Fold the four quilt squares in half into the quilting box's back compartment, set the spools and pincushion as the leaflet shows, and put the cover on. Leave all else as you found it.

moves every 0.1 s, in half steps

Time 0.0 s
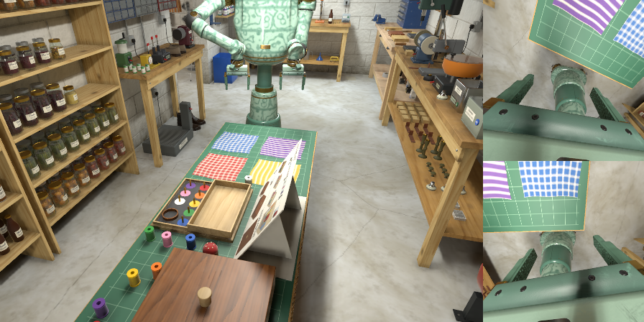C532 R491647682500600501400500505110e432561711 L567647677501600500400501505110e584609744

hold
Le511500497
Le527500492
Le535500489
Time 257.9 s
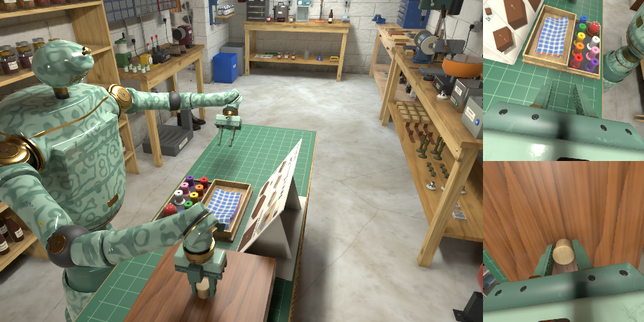C532 R475673374500600500597500477035e404633374 L478666551483571432403500524039e416634600

R490462502
R493474501
hold
hold
hold
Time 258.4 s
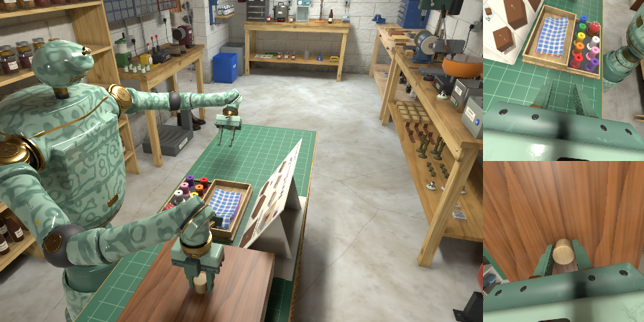C532 R474669374500600500597500477035e404631372 L478666551483571432403500524039e416634600

R486490504
R475484509
R462478511
R454474514
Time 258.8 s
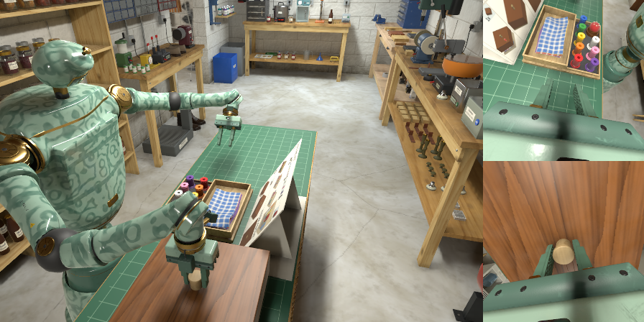C532 R470667375500600500597500477035e400631368 L478666551483571432403500524039e416634600

R446472516
R444472520
R443474522
R444476524
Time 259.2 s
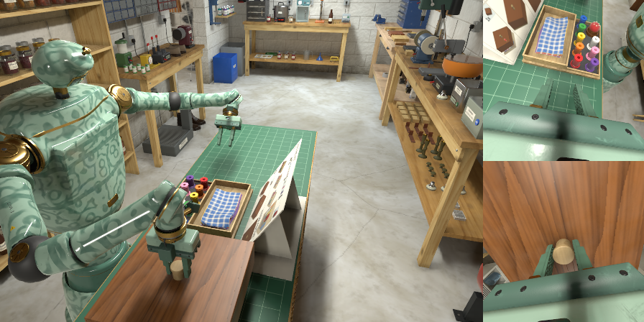C532 R459662379500600500597500477035e392629360 L478666551483571431403500524039e416634600

R446482528502502501500
R448484533e472492480
R449486545
R452486556
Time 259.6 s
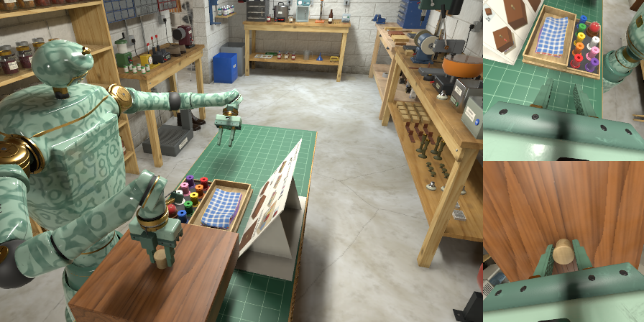C532 R448659386500600500597500476035e386627355 L478666551483571432403500524039e416634600

R461488561
R470490564500500500500
R482492563
R493492560
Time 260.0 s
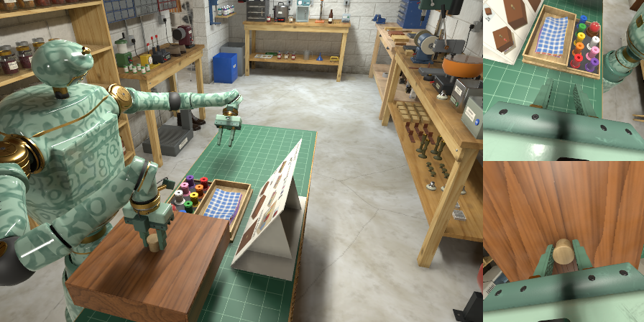C532 R441658399500600500597500475035e387624356 L478666551483571432403500524039e416634600

R503494558
R506494560
R507494563e540502531
R511494565e543502534
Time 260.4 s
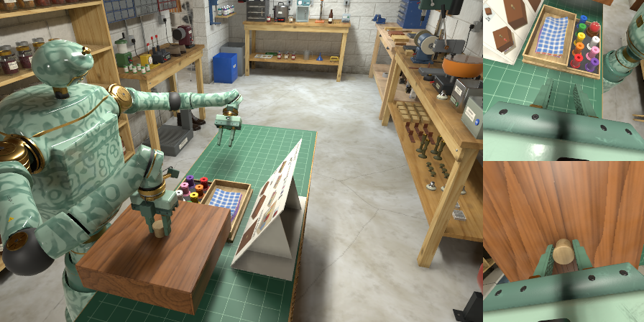C532 R442658411500600500597500476035e395623361 L478666551483571432403500524039e416634600

R512496566
R512494566
R513494568
R513494568
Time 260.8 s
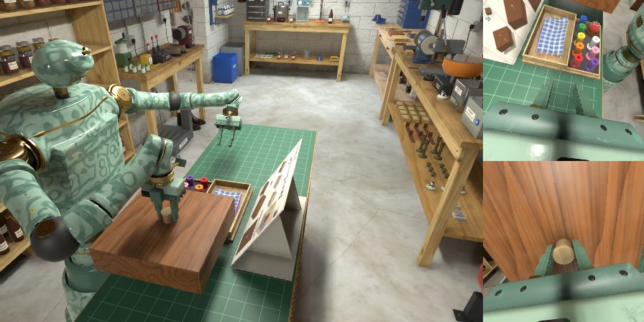C532 R445658425500600500597500476035e404622369 L478666551483571432403500524039e416634600

R514496567500500500500
R513496561e535502546
R507496538e521506529
Re506502510
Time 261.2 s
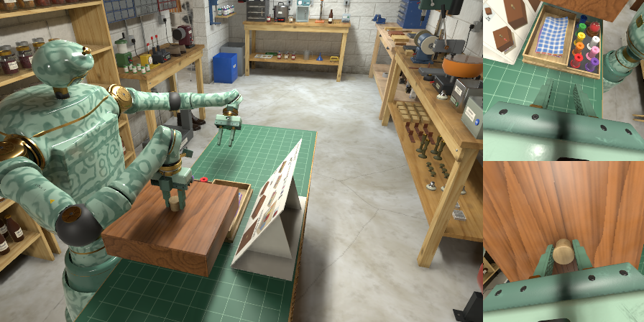C532 R448658437500600500597500475035e411622378 L478666551483571432403500524039e416634600

hold
hold
hold
hold
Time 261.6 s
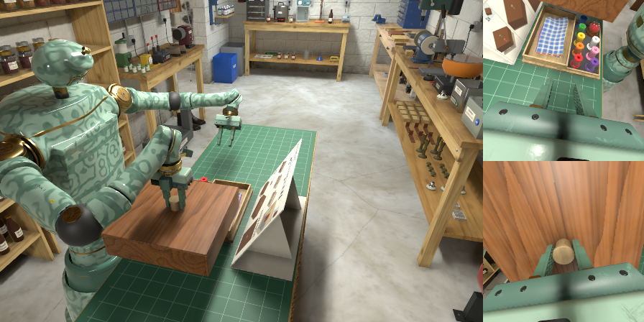C532 R448658437500600500597500476035e411622378 L478666551483571432403500524039e416634600

hold
R498494499
hold
hold
hold
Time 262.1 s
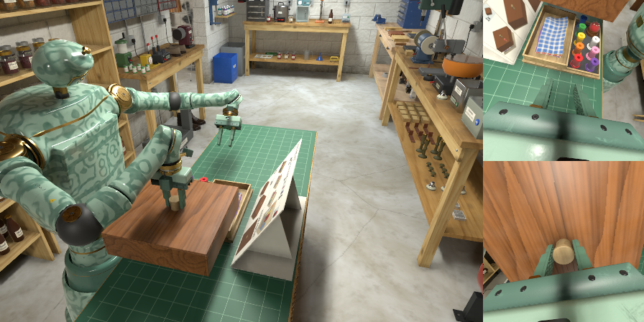C532 R448657437500600500597500476035e411622378 L478666551483571432403500524039e416634600

R505496525
R514496550
R517496566
R514494567
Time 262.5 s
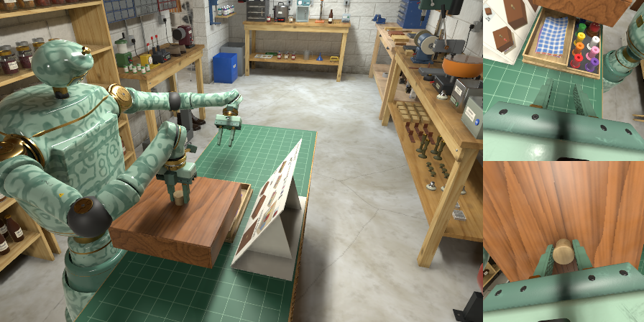C532 R450657445500600500597500475035e415621385 L478666551483571432403500524039e416634600

R513494564
R514496562e524502556
R515496565
R515496565
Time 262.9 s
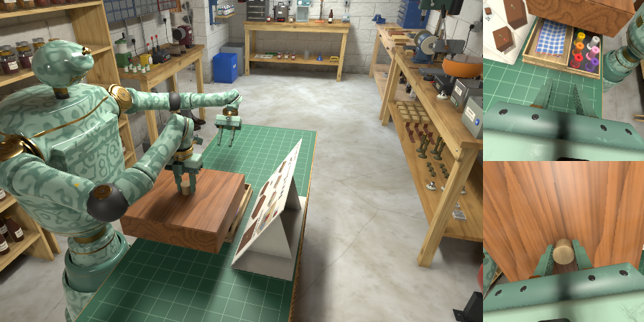C532 R453658458500600500597500475035e420620397 L478666551483571432403500524039e416634600

R515494565
R513494564
R514494562
R514496562e508502566
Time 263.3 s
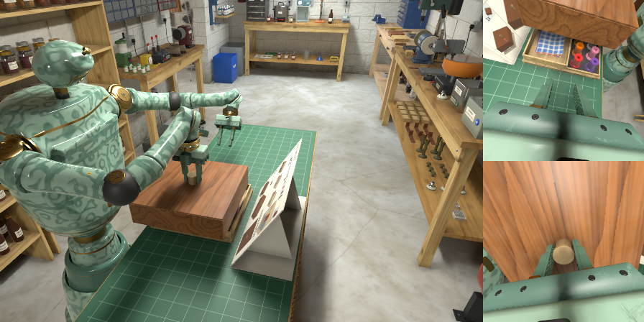C532 R457657472500600500597500475035e424619410 L478666551483571432403500524039e416634600

R515496560
R514496559
R512500554
R510506544
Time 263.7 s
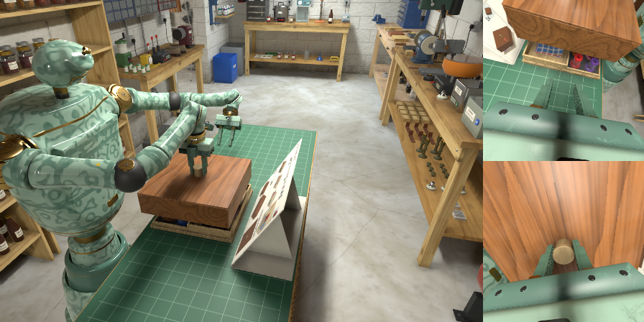C532 R460658484500600500597500476035e424619424 L478666551483571432403500524039e416634600

R507508533
R506508523
R502512513
R501518507
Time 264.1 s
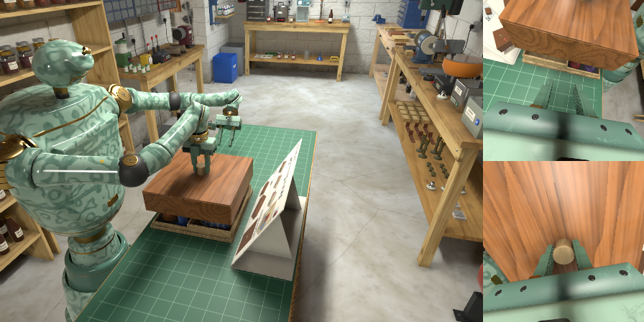C532 R461661490500600500597500476035e423620430 L478666551483571432403500524039e416634600

R499520502
R497520501
R498516499
R498514499
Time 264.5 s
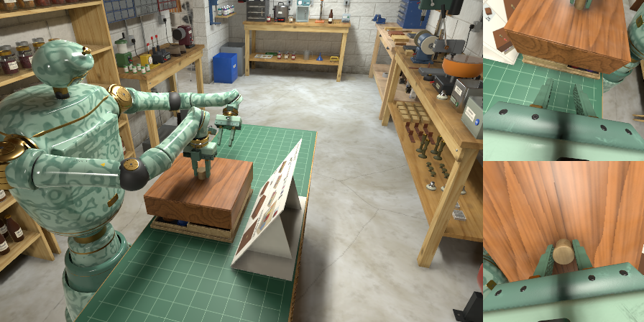C532 R461666490500600500597500476035e423623430 L478666551483571432403500524039e416634600

R498510499
R498506499
hold
hold
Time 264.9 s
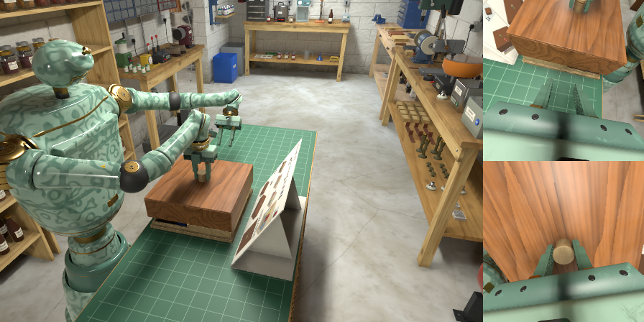C532 R461668490500600500597500476035e423625430 L478666551483571432403500524039e416634600

hold
R500498500
R503500499
R503504499
R500504500
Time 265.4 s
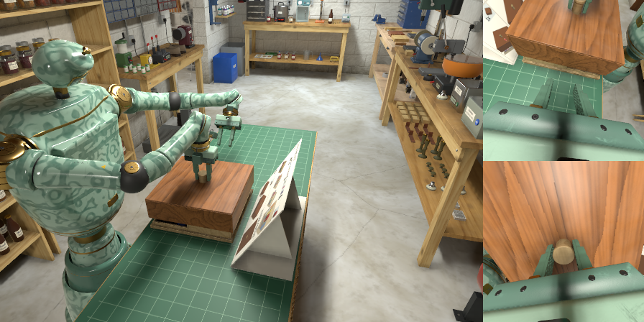C532 R462669490500600500597500476035e422625430 L478666551483571432403500524039e416634600

hold
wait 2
R498498499
R498500499
R498502499
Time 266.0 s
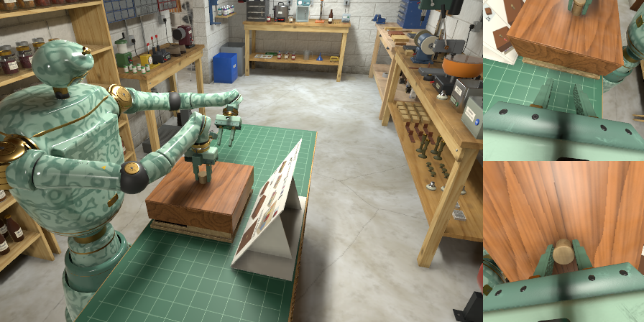C532 R462670490500600500597500476035e422626430 L478666551483571432403500524039e416634600

R498502499
R498504499
R498504499
R498504499
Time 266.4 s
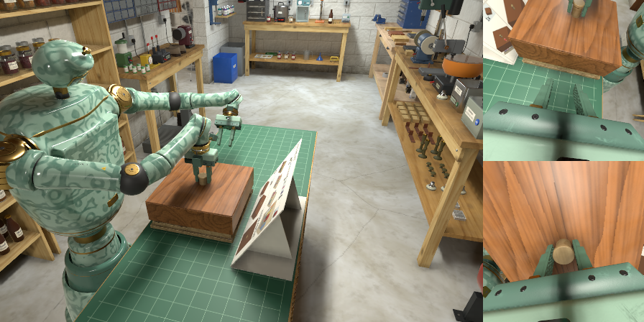C532 R462671490500600500597500476035e422627430 L478666551483571432403500524039e416634600

R498504499
R497506501
R497506501
hold
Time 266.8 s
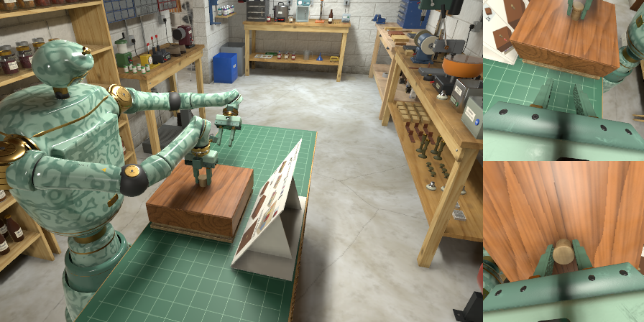C532 R462673490500600500597500476035e422628430 L478666551483571432403500524039e416634600

hold
hold
R498498499
R498502499
R498504499
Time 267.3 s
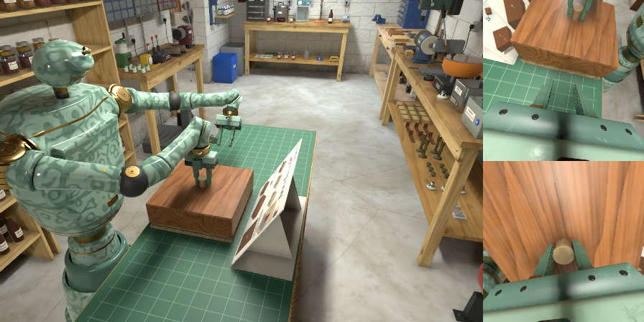C532 R462674490500600500597500476035e422629430 L478666551483571432403500524039e416634600

R498504499
R500504500
R500506500
R498506499
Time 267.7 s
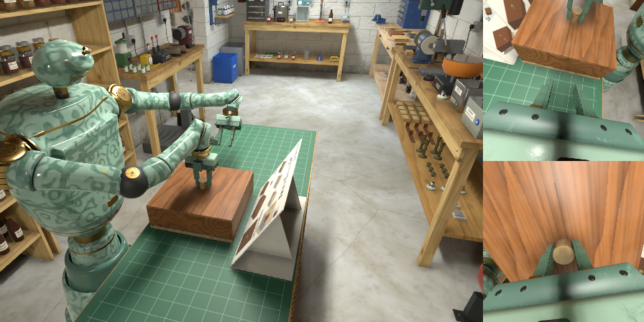C532 R462676490500600500597500476035e421630430 L478666551483571432403500524039e416634600

R498506499
R498504499
R497504501
R497506501
R497508501
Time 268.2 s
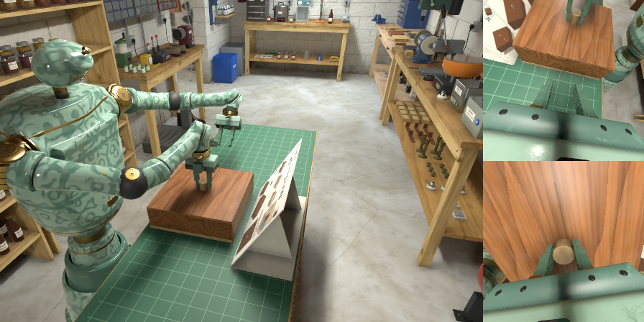C532 R462677490500600500597500476035e421631431 L478666551483571432403500524039e416634600

hold
hold
R497504501
R497502501500500500530
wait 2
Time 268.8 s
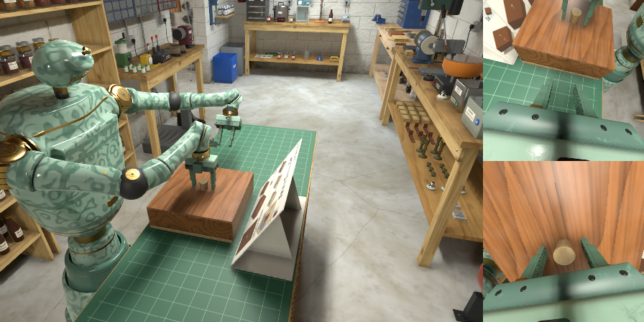C532 R462678490500600500597500476065e421631430 L478666551483571431403500524039e416634600

hold
hold
hold
R500482500e500496500 L495496504500500500540
R498466499e504486500 L494492508503500499540
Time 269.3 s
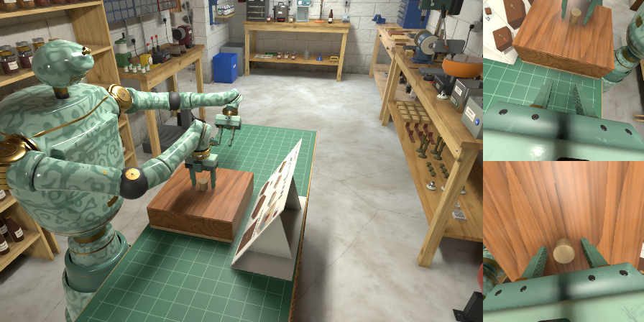C532 R462676490500600500597500476065e421631431 L478666551483571432403500524053e416633601

R498450499e508472498 L491486513503500499540
R498440499e508462498 L489484517505500498540
R497434496e509458496 L490484519505500498531
R493432492 L489482521505500498500
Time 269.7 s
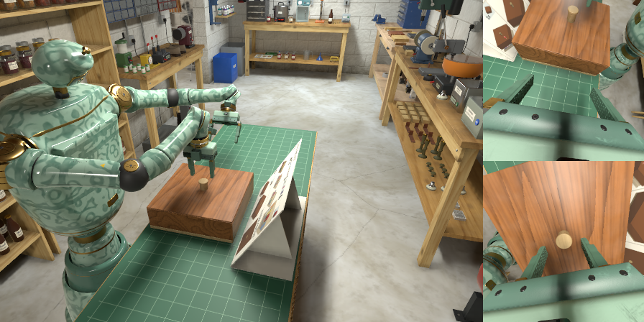C532 R461663489500600500597500476065e423624430 L476663555484574434403500524110e414630603

R484434475 L486482522505500498500
R473438458500500500540 L486480522505500498500
R464450444500500500540 L484478521505502498500
R461464441499500502531 L486478522505502498500
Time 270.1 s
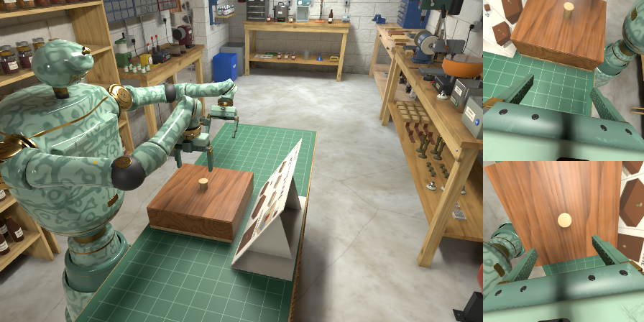C532 R456652480501600500597499476105e424615419 L473659559485576437403501524110e411625606

R463478442 L488480523505500498500
R463484442 L486482522504500500500
R461488441e488496433 L486482522506500501500
R462490439 L486480522507500499500
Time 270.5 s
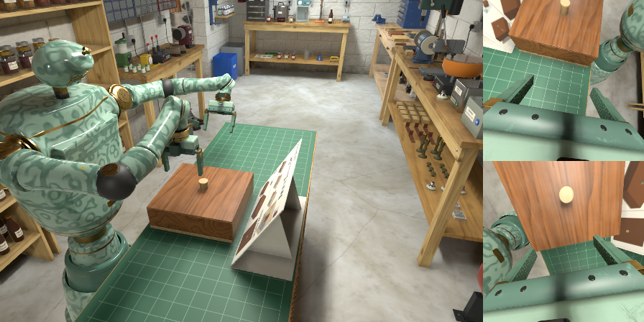C532 R448648468500600500597500476110e423612405 L470655564485579440403500524110e408620608

R462492436 L486480522505500498500
R461492434 L486480522505502498500
R459492433 L487482520505502498500
R458494430e468498428 L489484517
